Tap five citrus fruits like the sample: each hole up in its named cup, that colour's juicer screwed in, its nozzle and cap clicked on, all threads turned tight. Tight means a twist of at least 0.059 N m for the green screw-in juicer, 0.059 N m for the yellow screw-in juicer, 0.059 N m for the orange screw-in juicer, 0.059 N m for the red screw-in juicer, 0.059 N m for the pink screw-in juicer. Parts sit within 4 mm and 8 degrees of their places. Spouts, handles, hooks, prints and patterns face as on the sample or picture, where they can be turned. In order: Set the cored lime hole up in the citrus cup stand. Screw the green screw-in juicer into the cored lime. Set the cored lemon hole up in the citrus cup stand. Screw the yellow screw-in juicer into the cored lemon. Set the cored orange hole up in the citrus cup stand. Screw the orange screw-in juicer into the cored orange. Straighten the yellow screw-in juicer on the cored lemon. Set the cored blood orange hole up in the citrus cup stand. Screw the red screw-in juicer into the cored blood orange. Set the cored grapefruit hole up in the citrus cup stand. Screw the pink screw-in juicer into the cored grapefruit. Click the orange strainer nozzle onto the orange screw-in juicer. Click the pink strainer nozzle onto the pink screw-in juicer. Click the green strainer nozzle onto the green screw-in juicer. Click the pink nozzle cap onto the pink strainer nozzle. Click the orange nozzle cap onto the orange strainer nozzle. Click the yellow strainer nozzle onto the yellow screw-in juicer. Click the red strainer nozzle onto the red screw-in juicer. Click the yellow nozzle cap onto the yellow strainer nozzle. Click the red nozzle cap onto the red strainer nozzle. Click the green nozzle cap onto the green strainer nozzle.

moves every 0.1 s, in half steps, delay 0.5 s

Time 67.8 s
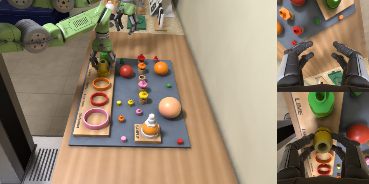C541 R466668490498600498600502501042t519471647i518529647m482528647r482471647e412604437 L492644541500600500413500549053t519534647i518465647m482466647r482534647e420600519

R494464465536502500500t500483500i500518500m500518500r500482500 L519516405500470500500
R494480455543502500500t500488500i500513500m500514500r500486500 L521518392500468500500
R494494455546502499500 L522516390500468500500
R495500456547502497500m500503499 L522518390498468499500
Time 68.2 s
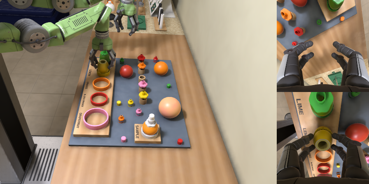C541 R466664490499600499600501501053t519466647i518534647m482534647r482466647e411603436 L493645538500600500411500546053t519534647i518465647m482465647r482534647e420600519

R496500459547502497500e449534447 L524518394498468499500
R495502461549502499500 L521520394498466499500
R495502461549502499500 L521520394498466499500
R495500461547504497500 L522518393499468497500
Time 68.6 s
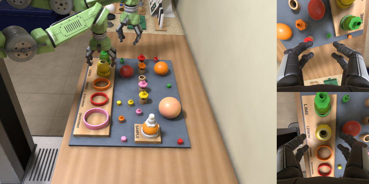C541 R465658483500597525600500500091t519446647i518553647m482553647r482447647e404605425 L497649519500600500404500527053t519534647i518465647m482465647r482534647e421600513

R493504460546504499500 L522518393499468497500
R493504460546502499500 L522518393498468499500
R495504461547502497500 L523518396498468499500
R495504461547502497500 L523518396498468499500
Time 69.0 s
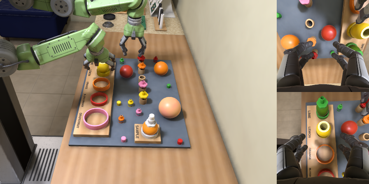C541 R465658476502583556600499498093t519445647i518554647m482554646r482445647e393612413 L502653496499600500400499503053t519534647i518465647m482465647r482534647e426599505

R494504462549502499500 L523518396498468499500
R495502463547502497500 L521518399498468499500
R494502465547502497500 L520516408498470499500
R495500471540502497500 L516512429499478497500
